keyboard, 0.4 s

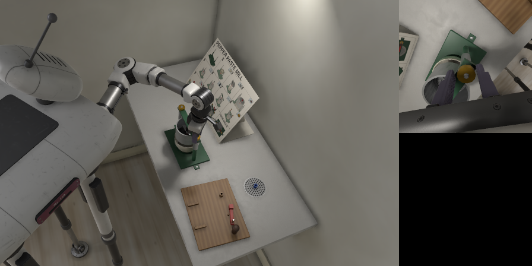R 91 1121 848, 0 100 0, -38 0 -92, 37. Camera 1304, 7 79 61, 100 -9 0

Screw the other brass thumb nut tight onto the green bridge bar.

> d1 q22
